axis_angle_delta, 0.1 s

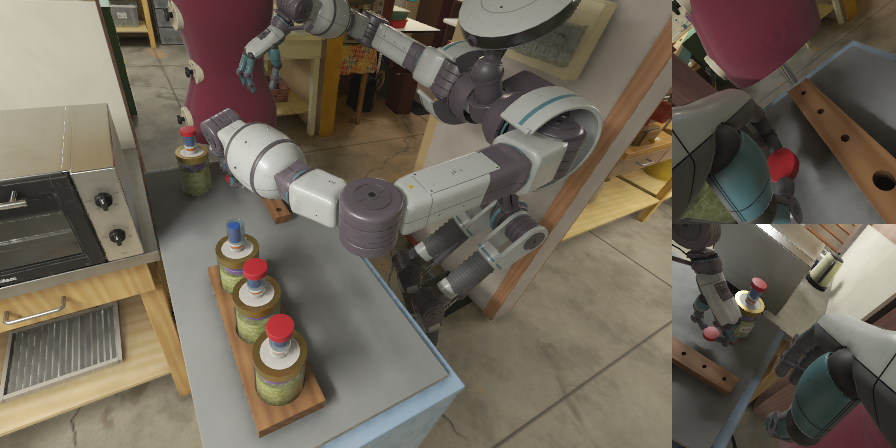R 659 -382 257, 0 -1 -100, 96 26 0, 47, tips 22 24 153, 34 91 155, 9 92 155. L 779 -174 42, 0 0 -100, -11 99 0, 21, tips 24 -29 133, 25 -86 135, 9 -55 82. Camera 783 772 673, -27 -71 -64, -96 27 11

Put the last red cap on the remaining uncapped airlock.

right position: 0.0 0.0 0.0; gripper: 4.7; thumb: 0.0 0.0 0.0; index: 0.0 0.0 0.0
left position: 0.0 2.5 3.2; rotation: 0.14 0.12 0.98 0.5; gripper: 0.6; thumb: 0.0 -0.2 -0.1; index: 0.1 0.4 -0.1; middle: 0.0 0.0 0.1
